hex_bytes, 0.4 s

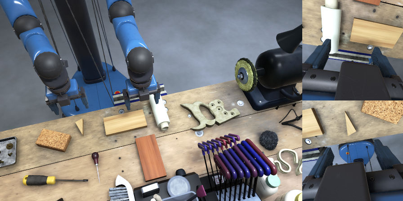R -283 723 438, 0 100 0, -97 0 -26, 94. L -31 724 458, 0 100 0, -97 0 -26, 94. Camera 837, 0 84 54, 100 0 0

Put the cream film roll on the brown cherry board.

7FD8049048008008000007FE7FF900800800800000
